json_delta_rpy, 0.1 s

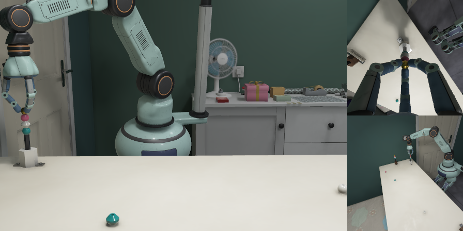R 306 -445 178, -1 1 -100, -11 99 1, 14, tips 0 -16 147, 13 8 147, -12 7 147. Base. Camera 1399 -231 349, -96 20 -19, 21 98 -1

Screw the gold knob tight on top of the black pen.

{"arm": {"rotation": {"roll": 0.0, "pitch": 0.0, "yaw": -4.5}, "grip": 0.00}}
